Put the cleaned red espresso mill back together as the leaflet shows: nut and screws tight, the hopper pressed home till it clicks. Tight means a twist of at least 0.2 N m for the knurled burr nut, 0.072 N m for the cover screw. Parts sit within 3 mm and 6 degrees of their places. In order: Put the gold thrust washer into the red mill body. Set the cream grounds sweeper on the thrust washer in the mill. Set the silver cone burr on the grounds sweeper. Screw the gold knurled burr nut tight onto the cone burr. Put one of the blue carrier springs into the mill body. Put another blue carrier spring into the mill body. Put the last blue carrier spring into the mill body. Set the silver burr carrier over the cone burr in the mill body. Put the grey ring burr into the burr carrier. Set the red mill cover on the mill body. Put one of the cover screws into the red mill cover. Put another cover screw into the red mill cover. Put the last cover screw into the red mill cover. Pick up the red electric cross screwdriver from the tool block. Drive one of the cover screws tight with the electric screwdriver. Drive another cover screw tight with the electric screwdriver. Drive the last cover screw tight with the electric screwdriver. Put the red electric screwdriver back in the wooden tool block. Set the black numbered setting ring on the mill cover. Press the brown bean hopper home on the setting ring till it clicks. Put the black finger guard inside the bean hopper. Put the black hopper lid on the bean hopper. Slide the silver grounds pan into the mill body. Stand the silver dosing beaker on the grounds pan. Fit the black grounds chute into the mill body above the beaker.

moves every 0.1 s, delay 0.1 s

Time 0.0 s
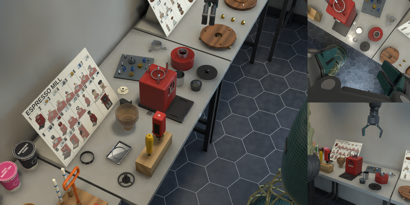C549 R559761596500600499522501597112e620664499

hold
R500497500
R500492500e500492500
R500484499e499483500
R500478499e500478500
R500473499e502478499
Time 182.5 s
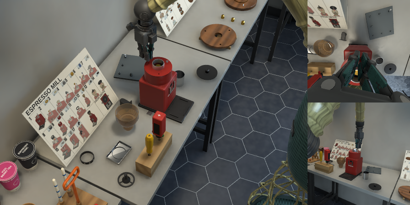C549 R493795574500600500568500573008e590665563

R501500499
hold
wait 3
R500500500
R500501500
R500503500
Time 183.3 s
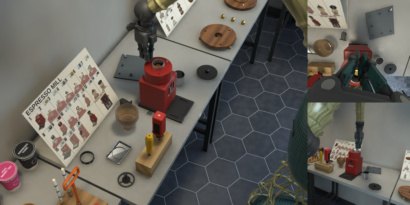C549 R493795574500600500568500573008e590665563

R500505500
R500505499
R500505499
R500504499
R500504500
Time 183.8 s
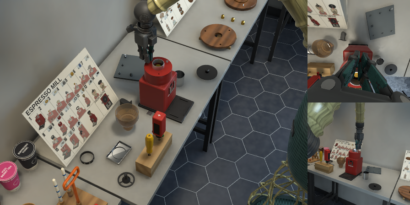C549 R493797574500600500568500573008e589666563

R500504500
R500505500
R501505499
R501504499
R500502499
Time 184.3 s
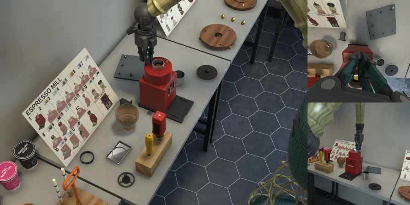C549 R493800574500600500568500573008e588667564

R500499499
hold
hold
hold
hold
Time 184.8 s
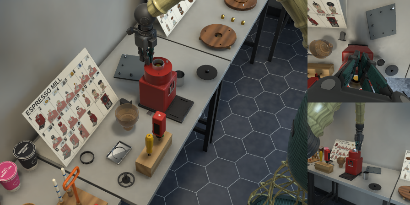C549 R493800574500600500568500573008e587667563

hold
R500500499500500500510
R500500499500499500509
hold
hold
hold
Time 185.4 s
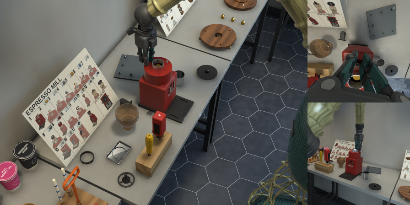C549 R493800574500600500567500574017e588667564

hold
R500494500
R499489501500499500500
R496488509500495500500
R491493519500489500500
R485506532500486500500
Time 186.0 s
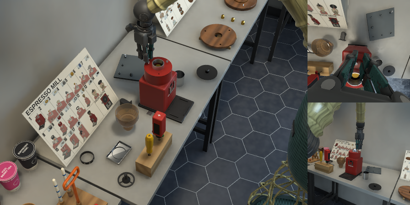C549 R491795578500600500561500579017e589668567

R481520541500485500525
R479527545500485500500
R478527545500485501500
R478526544500485501500
R479526544500485501500
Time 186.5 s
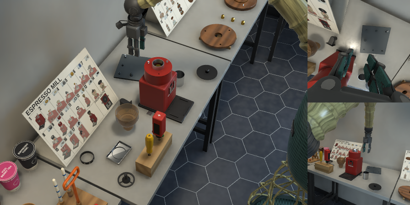C549 R480808602500600499537501593042e581687583

R478527544501484501500e486545525
R478527544501484501500e486547522
R479527544501485501500e484548517
R479527543501485501500e483551514
R479528540501485501500
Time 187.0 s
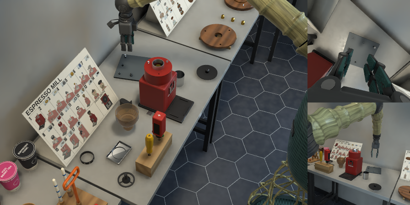C549 R468824628501600499506501600042e573714594

R481531536501485501500
R486534527501486501500
R491533517501488501500
R494528509501490501500
R496522503500492501500
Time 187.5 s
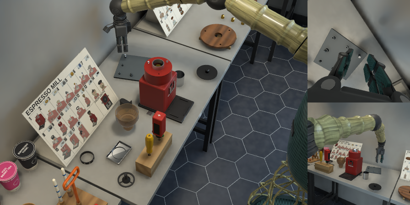C549 R463840640500600499485501599042e566738595

R498515500500495501500
R499510499501497501500
hold
R500500499
hold
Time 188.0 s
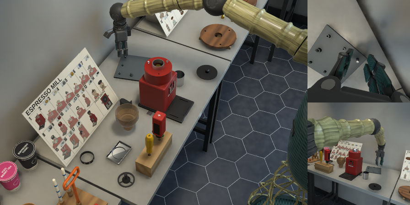C549 R462845640500600500479500598042e565742595

hold
hold
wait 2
R501502499500500500487
R501507500
R501512500
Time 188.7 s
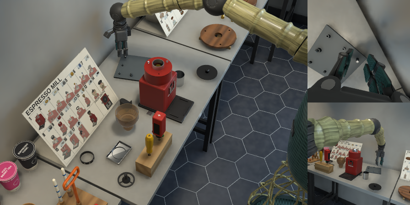C549 R463846640500600500479500598029e565743595

R500515500
R500512500
R500508499
R500502499500500500500
hold
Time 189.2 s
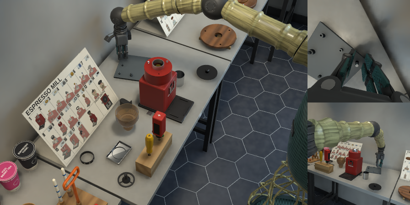C549 R463852640500600500479500598029e564747594

hold
R500500499500500500471
hold
hold
hold
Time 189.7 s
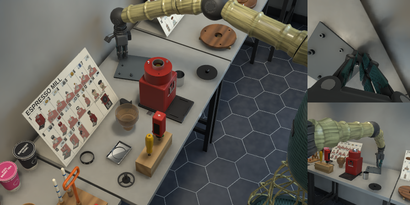C549 R463852640500600500479500598008e564747594

hold
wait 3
R501494500
R501487500
R501475498500497500500
R502466495500493500500
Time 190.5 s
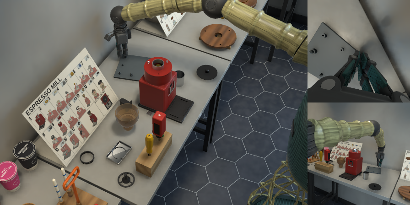C549 R463847640500600500478500597007e565743595

R506458489500490500500
R510454482500488499500e518455507
R513454474500487499500
R515457469500487499500
R516460467500488499500
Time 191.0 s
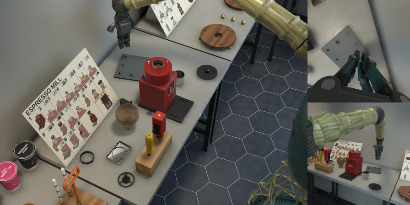C549 R468824630499600500457500590007e574718598

R516460466500488499500
R516461466499488499500
R516460466499487499500
R517461466500487499500
R517462465500487499500e522469498
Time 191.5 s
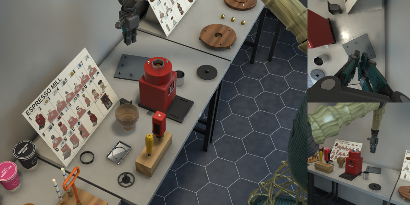C549 R476803612499600500438499578007e586696596

R518465463500487499500
R519469460499487499500
R520475458499487499500
R521480455499487499500
R522486453500486499500
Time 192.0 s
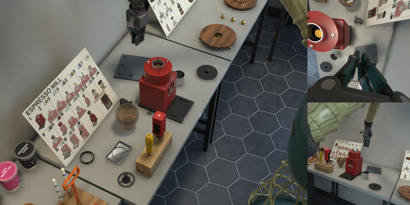C549 R487788590499600500420500561007e597681594

R523491452500486499500e514483495
R523496452500487499500e512487496
R523500452499488499500
R522502453499488499500
R520503456499489500500
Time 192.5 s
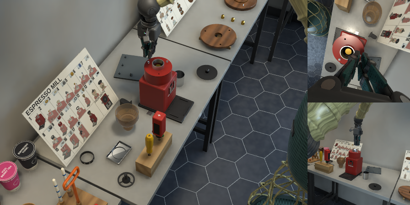C549 R500786563500600500407500538007e603673590

R517506463499490500500
R514510470500490499500
R509515481500492499500
R504517490499494500500
R502513496499496500500e496508506
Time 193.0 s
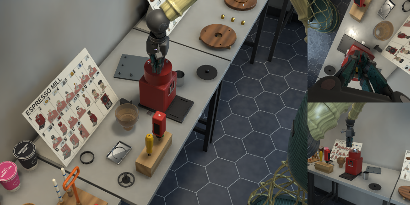C549 R505792551500600500403500524007e602672587

R501508498500497500500
R500504499
hold
hold
hold
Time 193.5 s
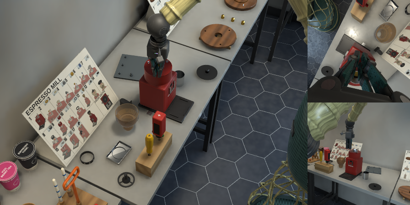C549 R505794551500600500402500522007e601673588

hold
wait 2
R501500500
R501501500
R501502500
R500504500
